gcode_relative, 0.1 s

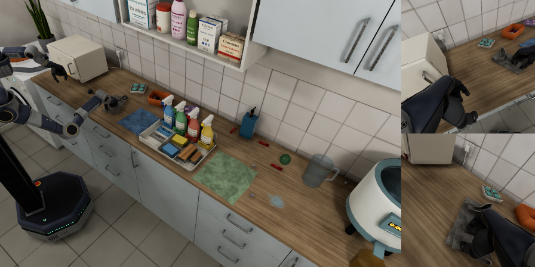R 590 48 22, -14 20 -97, 76 65 2, 16, tips 15 27 125, 15 73 126, 7 43 74, -10 41 66, -22 39 60. L 365 290 177, -1 -38 -93, -90 -39 17, 25, tips 15 -19 124, 15 -75 126, 6 -44 74, -10 -40 66, -21 -39 60. Base. Camera 334 -1471 1197, 41 58 -70, 85 -52 7

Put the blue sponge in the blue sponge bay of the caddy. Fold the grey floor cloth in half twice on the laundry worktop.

T1 G91 G1 X0.0 Y0.0 Z0.0 A0.0 B0.0 C0.0 S11.6
T2 G91 G1 X0.0 Y0.0 Z0.0 A0.0 B0.0 C0.0 S24.7
